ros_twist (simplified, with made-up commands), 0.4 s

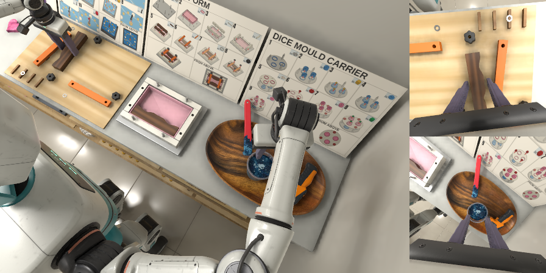R 515 -363 212, 0 0 -100, 63 -78 0, 45. L 427 491 33, 0 0 -100, -24 97 0, 54. Base. Camera 238 -361 962, 25 21 -94, 64 -77 0

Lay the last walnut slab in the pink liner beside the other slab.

right_twist: {linear: {x: 0.000, y: 0.000, z: 0.000}, angular: {x: 0.00, y: 0.00, z: 0.00}}
right_gripper: {position: 0.045}
left_twist: {linear: {x: 0.001, y: -0.002, z: -0.001}, angular: {x: 0.00, y: 0.00, z: 0.00}}
left_gripper: {position: 0.031}
cmd_vel: {linear: {x: 0.000, y: 0.000}, angular: {z: 0.000}}
